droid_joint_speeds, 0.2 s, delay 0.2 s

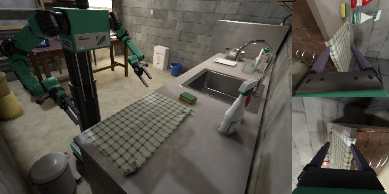R joints -57 31 20 119 -137 0 84, 379 -298 968, 93 0 -38, -38 1 -93, 70. L joints -57 46 15 125 -158 0 107, 378 218 971, 89 -25 -37, 36 -10 93, 70. Torso joints 890. Camera 923 -504 1411, -52 67 -53, 77 64 5

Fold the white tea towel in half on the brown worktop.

[0.52, 0.04, -0.36, -0.50, -0.07, -0.10, 0.00, 0.05, 0.48, 0.00, -0.36, -0.39, -0.04, -0.05, -0.01, 0.05, 0.001]
